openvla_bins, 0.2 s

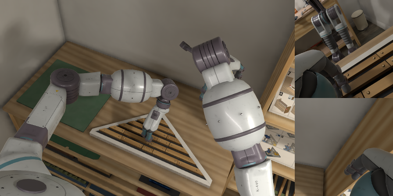R 238 -41 1104, -4 63 78, 78 -47 41, 119, tips 21 -14 152, 30 130 154, 6 130 155. L 17 167 1576, -2 59 80, 45 -72 54, 24, tips 21 -36 154, 34 -80 155, 9 -80 155. Base. Camera 1391, 3 -63 -78

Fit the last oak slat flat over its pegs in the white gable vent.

128 128 128 128 128 128 255 128 128 128 128 128 128 128 128 128 133 122 121 126 131 130 55 128 128 128 128 128 128 128 128 128 128 128 128
